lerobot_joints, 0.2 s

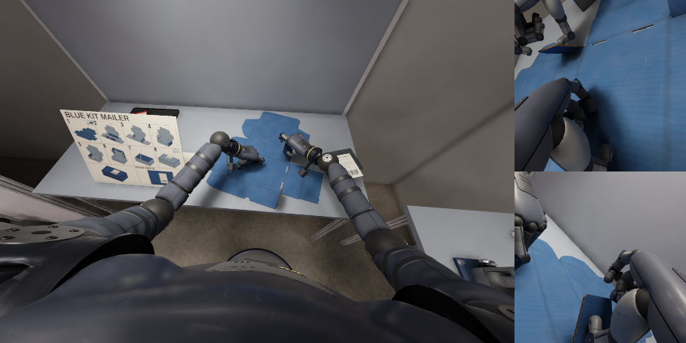R joints 26 16 -34 70 91 -27 -69, 629 -28 57, 40 46 -79, 52 60 61, 30, tips 15 16 107, 16 78 107, 6 44 74, -10 40 66, -22 39 60. L joints 24 18 -27 80 52 -67 -48, 534 109 0, 1 0 -100, -42 91 0, 31, tips 16 -15 107, 16 -79 107, 6 -43 74, -10 -40 66, -21 -39 60. Torso joints 753. Base. Camera 116 10 669, 51 8 -86, 16 -99 0
{"right_j1.pos": 25.8, "right_j2.pos": 16.0, "right_j3.pos": -33.6, "right_j4.pos": 69.8, "right_j5.pos": 91.4, "right_j6.pos": -26.7, "right_j7.pos": -69.1, "right_grip.pos": 31, "right_thumb_x.pos": 15.5, "right_thumb_y.pos": 15.8, "right_thumb_z.pos": 106.9, "right_index_x.pos": 16.1, "right_index_y.pos": 78.4, "right_index_z.pos": 107.4, "right_middle_x.pos": 6.2, "right_middle_y.pos": 43.6, "right_middle_z.pos": 74.3, "right_ring_x.pos": -10.0, "right_ring_y.pos": 40.5, "right_ring_z.pos": 66.2, "right_little_x.pos": -21.6, "right_little_y.pos": 39.3, "right_little_z.pos": 59.6, "left_j1.pos": 23.6, "left_j2.pos": 18.0, "left_j3.pos": -27.3, "left_j4.pos": 79.9, "left_j5.pos": 52.2, "left_j6.pos": -67.4, "left_j7.pos": -47.9, "left_grip.pos": 32, "left_thumb_x.pos": 15.8, "left_thumb_y.pos": -15.4, "left_thumb_z.pos": 107.1, "left_index_x.pos": 15.9, "left_index_y.pos": -78.8, "left_index_z.pos": 107.3, "left_middle_x.pos": 6.2, "left_middle_y.pos": -43.5, "left_middle_z.pos": 74.0, "left_ring_x.pos": -9.7, "left_ring_y.pos": -40.2, "left_ring_z.pos": 65.9, "left_little_x.pos": -21.3, "left_little_y.pos": -38.8, "left_little_z.pos": 59.6, "t1.pos": 753.5, "forward.pos": 0.0, "left.pos": 0.0, "turn_left.pos": 0.0}

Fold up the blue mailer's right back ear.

{"right_j1.pos": 23.3, "right_j2.pos": 9.4, "right_j3.pos": -25.5, "right_j4.pos": 62.8, "right_j5.pos": 103.4, "right_j6.pos": -30.5, "right_j7.pos": -90.5, "right_grip.pos": 32, "right_thumb_x.pos": 15.7, "right_thumb_y.pos": 15.3, "right_thumb_z.pos": 106.4, "right_index_x.pos": 15.8, "right_index_y.pos": 78.0, "right_index_z.pos": 107.4, "right_middle_x.pos": 6.5, "right_middle_y.pos": 43.5, "right_middle_z.pos": 74.4, "right_ring_x.pos": -10.1, "right_ring_y.pos": 39.9, "right_ring_z.pos": 66.4, "right_little_x.pos": -20.5, "right_little_y.pos": 39.3, "right_little_z.pos": 59.1, "left_j1.pos": 23.4, "left_j2.pos": 17.8, "left_j3.pos": -27.3, "left_j4.pos": 79.0, "left_j5.pos": 52.5, "left_j6.pos": -66.9, "left_j7.pos": -48.6, "left_grip.pos": 33, "left_thumb_x.pos": 16.1, "left_thumb_y.pos": -14.5, "left_thumb_z.pos": 108.0, "left_index_x.pos": 15.9, "left_index_y.pos": -78.8, "left_index_z.pos": 107.3, "left_middle_x.pos": 6.0, "left_middle_y.pos": -43.5, "left_middle_z.pos": 73.8, "left_ring_x.pos": -9.7, "left_ring_y.pos": -40.3, "left_ring_z.pos": 66.6, "left_little_x.pos": -21.1, "left_little_y.pos": -38.8, "left_little_z.pos": 60.1, "t1.pos": 753.2, "forward.pos": 0.0, "left.pos": 0.0, "turn_left.pos": 0.0}
